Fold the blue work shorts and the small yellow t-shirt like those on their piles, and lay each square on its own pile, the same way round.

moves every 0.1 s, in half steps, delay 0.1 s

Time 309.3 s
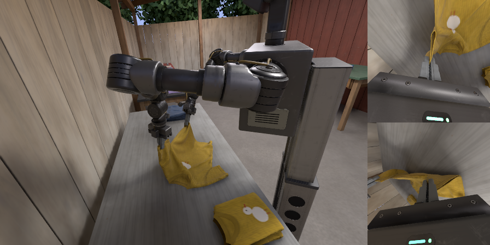C527 R493635501475579445533561572003e557541562 L461626430492600504582508444003e457523377

R475526513 L475526513
R475526513 L475526513
R476526511 L473526512500502500500
R474526511 L474528511
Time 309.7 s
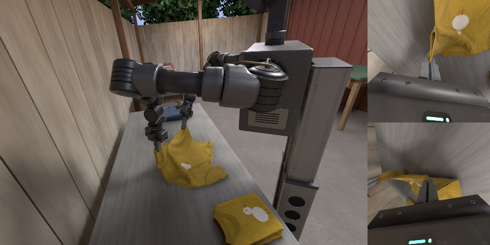C527 R488640504475579445533561572003e553545560 L455632433493600503582508443003e457527380

R474528511 L474528511500502500500
R474528511e474518481 L476528511
R476526511e478516483 L476528511
R476526511e481518481 L476528511500502500500
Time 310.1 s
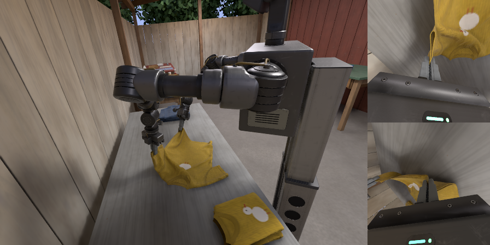C527 R482646506475579445533561572003e549549556 L450638435493600503581508442003e458532383

R477526512 L476526511
R478524510 L476526511
R478526510 L476528509500502500500
R478524510 L476524509
